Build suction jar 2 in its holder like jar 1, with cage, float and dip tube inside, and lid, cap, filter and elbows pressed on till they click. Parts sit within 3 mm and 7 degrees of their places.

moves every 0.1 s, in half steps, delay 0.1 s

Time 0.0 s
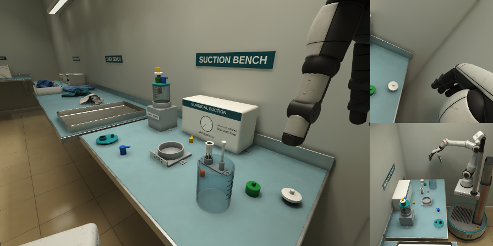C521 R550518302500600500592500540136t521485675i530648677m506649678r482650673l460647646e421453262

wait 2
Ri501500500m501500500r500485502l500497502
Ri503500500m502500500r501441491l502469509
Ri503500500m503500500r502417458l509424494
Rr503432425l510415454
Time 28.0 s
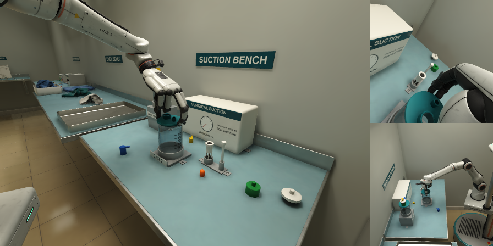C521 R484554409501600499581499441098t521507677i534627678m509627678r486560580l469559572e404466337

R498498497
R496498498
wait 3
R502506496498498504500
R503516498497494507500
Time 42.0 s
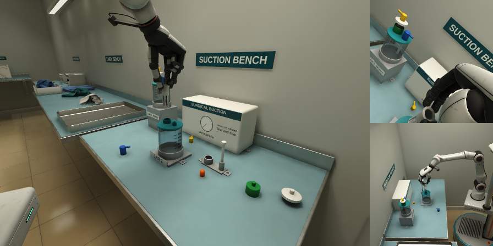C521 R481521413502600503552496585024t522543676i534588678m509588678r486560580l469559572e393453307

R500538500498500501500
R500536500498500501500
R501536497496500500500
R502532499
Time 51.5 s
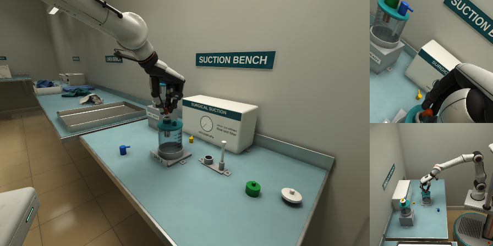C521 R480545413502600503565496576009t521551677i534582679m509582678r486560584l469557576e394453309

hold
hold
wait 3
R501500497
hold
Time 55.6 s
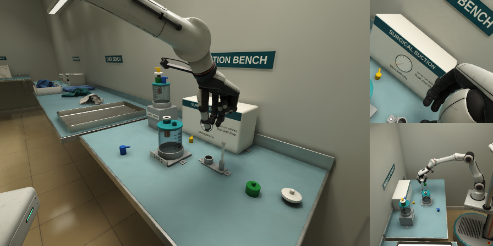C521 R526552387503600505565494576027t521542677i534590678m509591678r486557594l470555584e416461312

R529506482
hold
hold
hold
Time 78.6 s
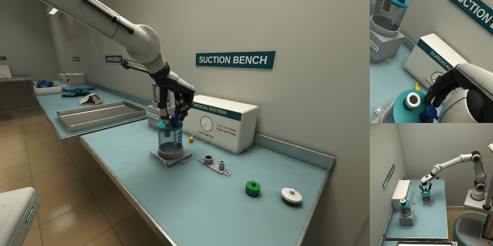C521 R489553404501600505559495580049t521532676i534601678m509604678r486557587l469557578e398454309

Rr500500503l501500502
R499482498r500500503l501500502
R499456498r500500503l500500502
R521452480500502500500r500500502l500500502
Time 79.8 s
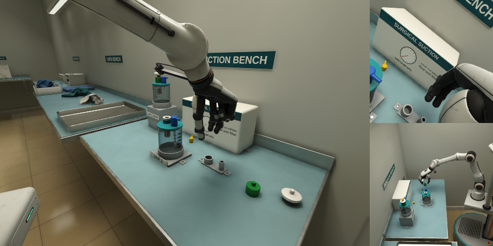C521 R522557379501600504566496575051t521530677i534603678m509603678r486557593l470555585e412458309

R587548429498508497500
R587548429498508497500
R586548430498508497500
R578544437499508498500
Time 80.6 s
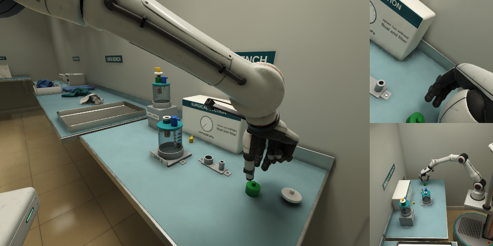C521 R553575354501600503572497569051t521530677i534603678m509603678r486557593l470555585e437473306

R498496501499500498500
hold
hold
R496518500
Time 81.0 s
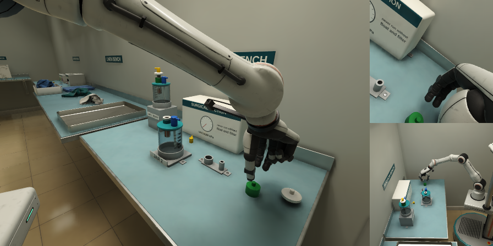C521 R553575354502600502572497569051t521530677i534603678m509603678r486557593l470555585e437473306

R496540500
R497552502497500499500
R497550502
R496542500
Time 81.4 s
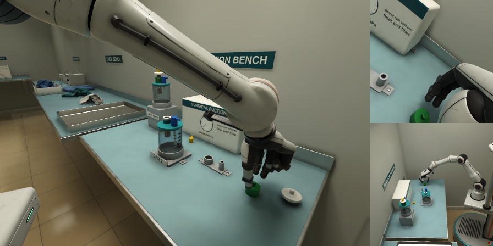C521 R553583355502600501572498569051t521530677i534603678m509603678r486557593l470555585e439475307

R497532499
R499516498
hold
hold
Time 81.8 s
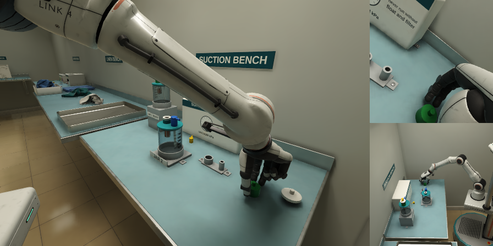C521 R552589355503600501572498569051t521530677i534603678m509603678r486557593l470555585e441477308

hold
hold
R498498501
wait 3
Rt500505500i500495500m500495500
hold
Ri500495500m500495500
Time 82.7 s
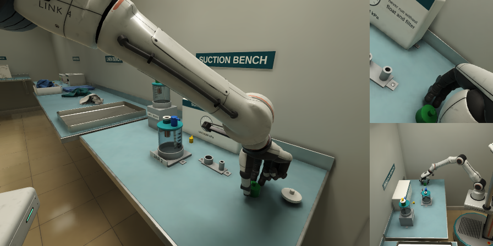C521 R552589355503600501572497569046t521533677i534600678m509600678r486557593l470555585e441477308

Rt500504500i500495500m500495500
Ri500495500m500495500
Rt500504500i500495500m500495500
Rt500499500i500495500m501500500
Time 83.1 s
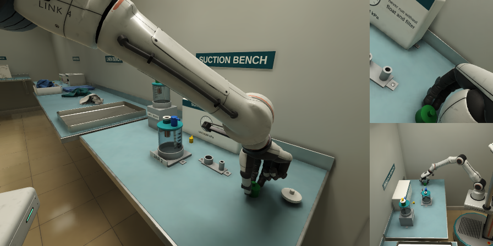C521 R552589355503600501572497569036t522536677i534594678m509595678r486557593l470555585e441477308

Ri500498500m500501500
Rt500507498i499498499m500497498r500500499l500500499
Rt501514498i499497499m500493498r500500496l500500496
Rt501510498m500495499l501501496
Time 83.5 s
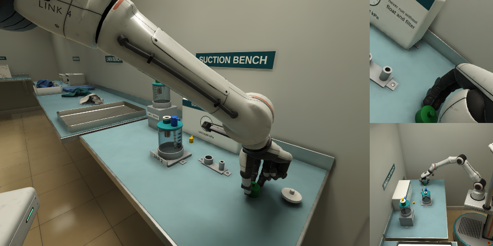C521 R552589355503600501572497569035t521536676i534592678m509594678r486557593l470555584e441477308

Rt501510498i499496499m500495499r500500496l501501496
R497482499t501510498i499495499m500494498r500500496l501501496
R497456499r500500496
R492424505t500511498m499493498r500501496l500501497
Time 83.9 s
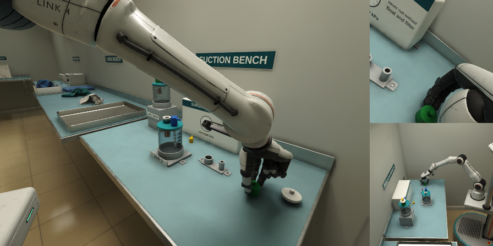C521 R552587355503600501572498569034t522538676i533592678m509594678r486557587l470556579e441476308

R477402517500502500500t500512497i499494498r500501496l500501497
R456396532t501513497r499501496l500501497
R438406548t501515496i499493498m500493497r499501496l500501497
R426420558499502503500
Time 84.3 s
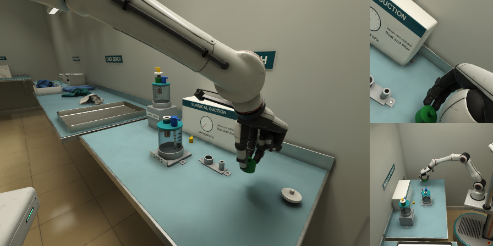C521 R546567360503600501573497569033t522538676i533592678m508593678r486558582l470558575e431469307

R418430565r500502498l500501498
R415436568501502502500l500501499
R412440567501502502500
R409444569501502502500r499502499
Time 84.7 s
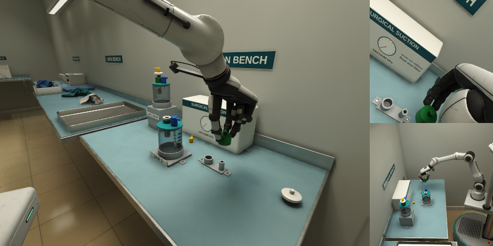C521 R529552374503600502574497567033t522538676i533592678m509593678r486560580l469559572e416460309

R410450571499502503500
R408456572499502503500
R408458572501502502500
R406464573501502502500
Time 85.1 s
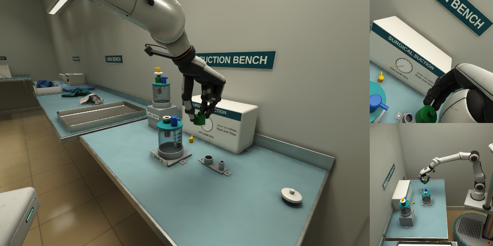C521 R509542390503600501575497566033t522538676i533592678m509593678r485561579l469559572e402455308

R406468576501502502500
R405482574501502502500
R408498572501502502500
R426518558501502502500
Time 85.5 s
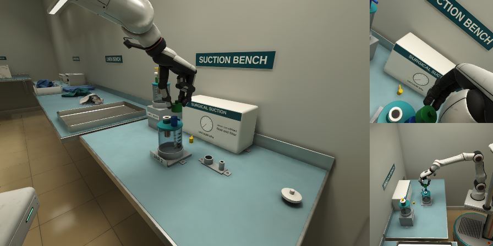C521 R489537406503600502577496564033t522538676i533592678m509593678r485561579l469559572e394453307

R455534533
R481534512
R494516501
R499502498
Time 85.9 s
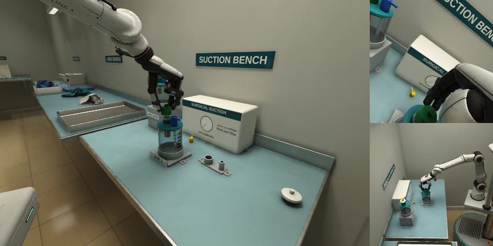C521 R480543413503600501577497563033t522538676i533592678m509593678r485561579l469559572e392453309

Rt500514497
hold
hold
hold
R501498494
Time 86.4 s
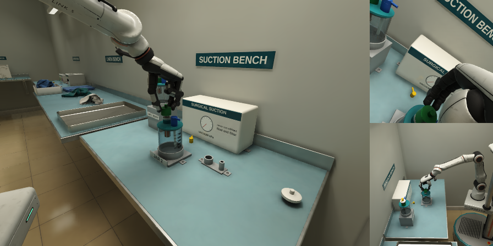C521 R480543413503600502577497563033t521538676i533592678m509593678r485561579l469559572e393453309

hold
hold
hold
R500510500501502497500
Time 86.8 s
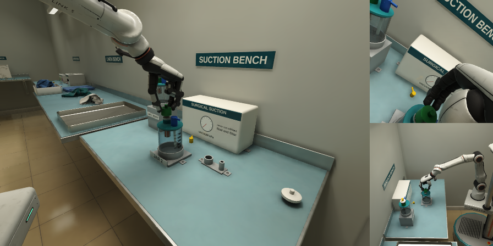C521 R481543413503600502577497563033t521538676i533591678m509593678r485561579l469559572e392453309

R500520504502500496500
R499522503502500496500
R499516498
hold
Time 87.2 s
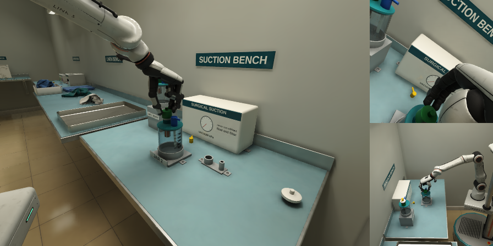C521 R481547414505600503577495563033t521538676i533591678m509593678r485561579l469559572e393454310

R499500498
hold
hold
R501512497t500519495i499492498m500491497
R501528497t502532490i498485495m500485494r500500501l501499501
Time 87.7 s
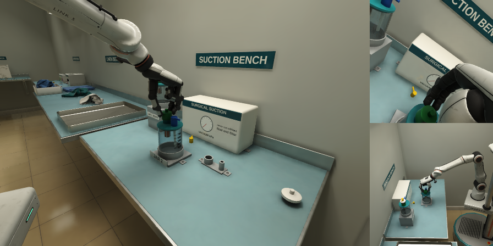C521 R481548414505600503578494563033t521538676i533591678m509593678r485561579l469559572e393454310

R500538496t503540486i498481494m499480492
R501536497l501500500
R500540496t504541485m499480492r500500499
R501550497t505541485i497481494
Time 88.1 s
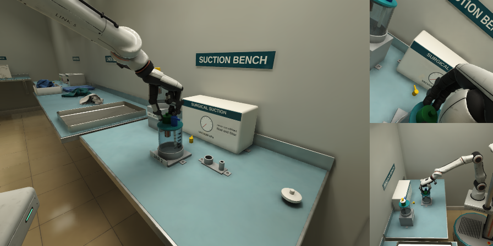C521 R481553414505600504577494563031t521539676i534590677m508593677r486561580l469559573e394454312

R500534496i496483494m500479492
hold
hold
R502530496
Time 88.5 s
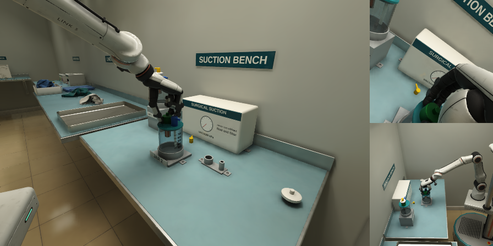C521 R481555414505600503577494563030t521541675i535589677m507595678r486561580l469559573e395454313

hold
R501528494
R501518494
R502506496
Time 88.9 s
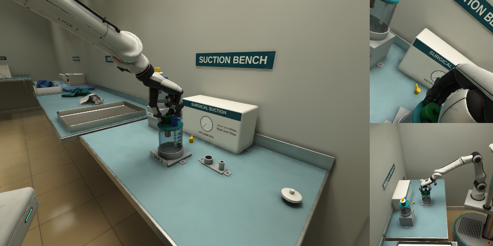C521 R481555414504600503577495563030t520541675i534589677m507595678r486561580l469559573e395454313

R502504496
hold
hold
hold
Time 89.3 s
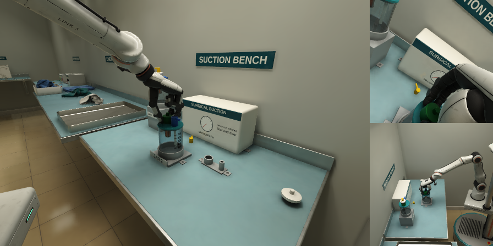C521 R481555414505600503577495563030t522541675i534589677m507595679r486561580l469559573e395454312

Rt501520494i498491497m501489496
Rt499500500i500499500m500499500
R500504496t500499500i500501500m500501500
Rt500499500i500501500m500501500
Rt500498500i500502500m500502500
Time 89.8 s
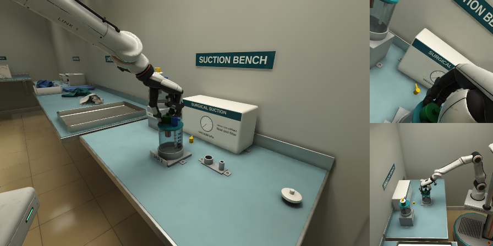C521 R481555414505600503578494563034t522539675i535592678m507597679r486561580l469559573e395454312

Rt500497500i500502500m500502500
Rt500490501i499510500m500508499r500499502l501498503
Rt500489501i499511500m501506499r500497509l501496505
Rt499488501i499507500m501503499r500499507l501498507
Rt499490502m501499500r500499504l500499504
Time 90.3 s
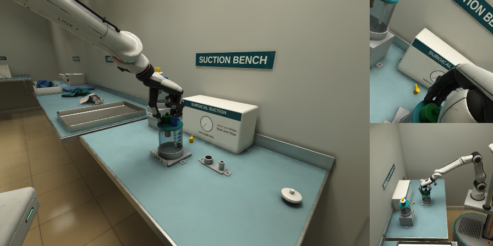C521 R481555414505600503578494563046t522535675i534601678m507604678r486559583l469557575e395454312

R500490496r500500503l500500502
R500462496t498493502m501499500r500500503l500500502
R517436485t499500500r500500503l501500502
R544428465500502500500t500505500r500500503l501500502
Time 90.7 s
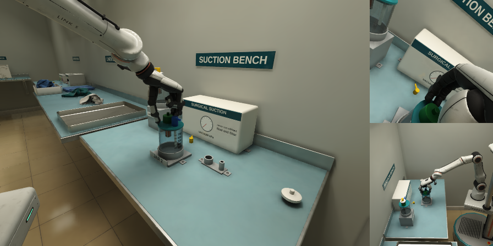C521 R481552414505600503578495563056t521525677i534603678m509603678r486558589l469556580e394454311

R572448445t501506499r500500503l501500502
R592478433500504500500r500499502l500500503
R602504426500506500500r500499502
R604514428500506500500
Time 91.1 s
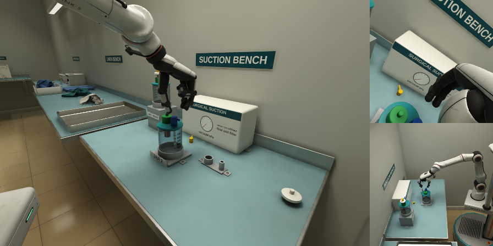C521 R495542404505600503579495561051t522530677i534603678m509603678r486558593l470556583e396454309

R602522426500506500500
R601526427500506500500l501500500
R599528428499506498500
R599530428499506498500
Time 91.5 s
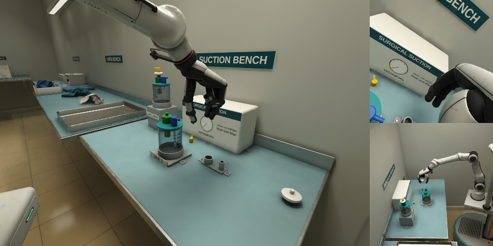C521 R517546389503600503581496558050t522531676i534603678m509603678r486557594l469556585e406457311

R597534429501506497500
R597536429501506497500
R596538430499506498500
R596540430499506498500
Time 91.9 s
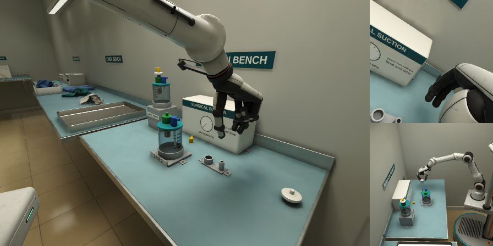C521 R539554374503600502583496555050t522531676i534603678m509603678r486557594l470556584e420462311

R597542432501506497500
R595544433501506497500
R594548432499508498500
R590550436
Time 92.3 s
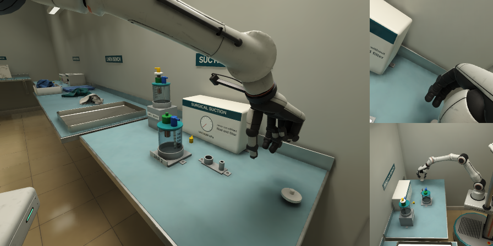C521 R560563359502600502585497552050t522531676i534603678m509603678r486557594l470556584e436473310

R576548448501504497500
R550540464501504497500
R528526480
R510510494
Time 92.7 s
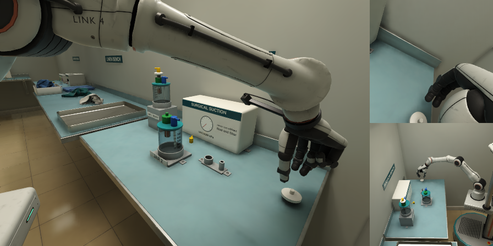C521 R577573347502600502587498549050t522531676i534603678m509603678r486557594l470556584e449486307

hold
hold
hold
hold
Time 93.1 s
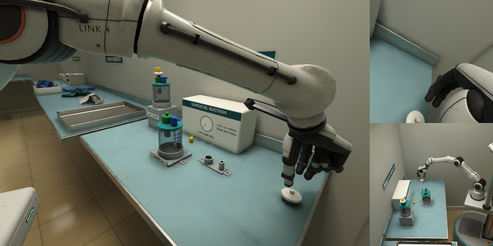C521 R578575346503600502587497549050t522531676i534603678m509603678r486557594l470556584e450487307

hold
R497498502
hold
hold
hold
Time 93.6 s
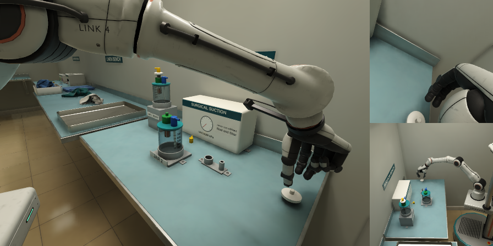C521 R578575347503600502587497549050t522531676i534603678m509603678r486557594l470556584e450487307

R497518499t500495500i500505500m500505500
R497540499
R497556499
R497552499497502499500t500498500
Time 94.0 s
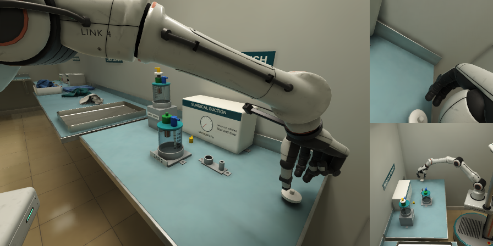C521 R578578347503600502587497549056t522528676i534605678m509605678r486557594l470556584e451488307

R497542499
R497532499
R497518499
hold
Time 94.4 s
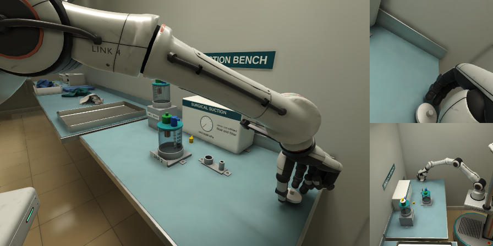C521 R578589347503600501588497548061t521525676i534608678m509608678r486557594l470556584e453491308

hold
hold
Rt500503500i500498500m500497500
Rt500505500i500496500m500495500
Rm500495500
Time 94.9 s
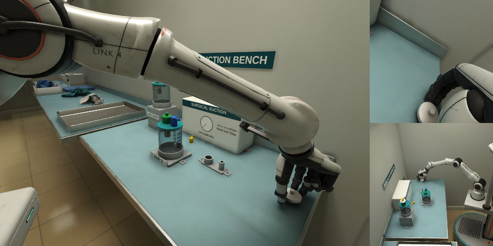C521 R578590347503600500588497548060t521526676i534607678m509607678r486557594l470556584e453491308

Rt500504500i500496500m500495500
Rt500503500i500496500m500495500
Rt500503500m500495500
Rt500499500i500496500m500500499
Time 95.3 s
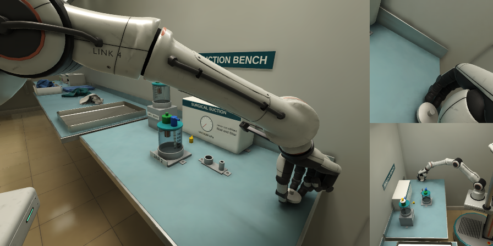C521 R578590347503600500588497548049t522531677i534602678m509600678r486557594l470556584e453491308

Ri500496500
hold
Rt500503500i500501500m500499500
Rt500509499i500499500m500497500r500500498l500500498
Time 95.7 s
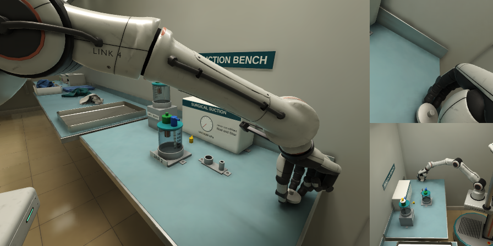C521 R578590347503600500588497548048t522529677i534598678m509600677r486557594l470556584e453491308

Rt501513498i499497499m500494499r500500496l501500496
R497494499t501512498i499494499r500500496
R487474506500498500500t501512498i499493499m499493498r500500496l501501496
R475450516r500500496l501501496
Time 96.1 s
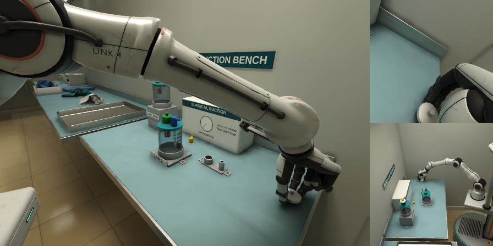C521 R577590347503600500588497548045t522533676i533599678m509599678r486557590l470556581e453491308

R449432535502496499500r500500496
R425426550500494500500r500501496l500501497
R411428558498494501500r500501496l500501497
R411432561499492503500
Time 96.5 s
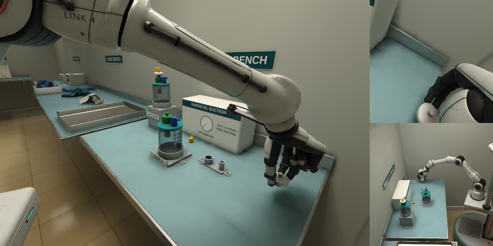C521 R567577354504600501586496550045t522532677i533598678m508599678r486557585l470557577e443479309

R409436562501492502500r499501497l500501497
R408438560501492502500
R405440562499492503500r499502498l500501498
R406440564499492503500
